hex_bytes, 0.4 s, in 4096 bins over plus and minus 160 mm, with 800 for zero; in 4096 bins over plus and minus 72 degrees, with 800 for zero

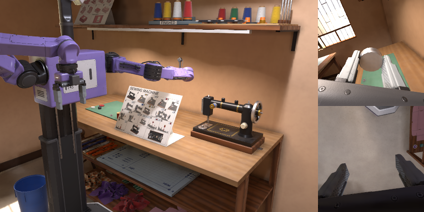R -339 290 994, 0 100 0, 63 0 77, 94. L 18 290 1776, -77 1 64, 56 50 66, 45. Base. Camera 1445, 0 29 96, 100 -1 0

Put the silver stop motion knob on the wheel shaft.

800800800800800800000800800800800800800A0CCFC800800
